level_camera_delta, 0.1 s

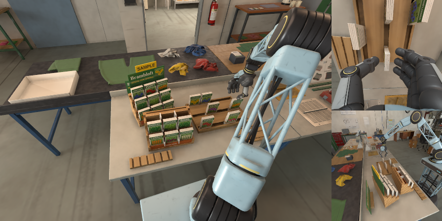R 480 665 782, -3 100 7, -23 -8 97, 40, tips 0 -33 176, 30 31 178, 0 31 179, -30 31 178. Base. Camera 859, 0 73 68, 100 0 0

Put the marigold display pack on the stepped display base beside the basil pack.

R532520515501500499501t500500500i500500500m500500500r500500500 B500500500
